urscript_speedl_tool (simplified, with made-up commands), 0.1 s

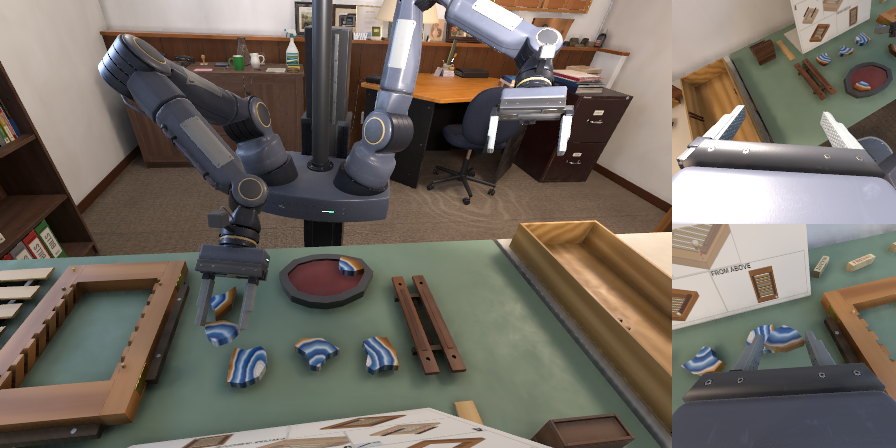R -168 438 327, -7 56 -83, -100 0 8, 59. L 382 228 595, -22 66 -72, -89 18 43, 110. Base. Camera 1308, 2 59 81, 100 -4 0

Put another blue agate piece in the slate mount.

right: speedl(in_tool([-0.017, -0.034, -0.037, 0.59, -0.01, -0.43]), a=5)
right: rq_move(140)
left: speedl(in_tool([0.000, 0.000, 0.000, 0.00, 0.00, 0.00]), a=5)
left: rq_move(0)
set_base([0.000, 0.000, 0.00])
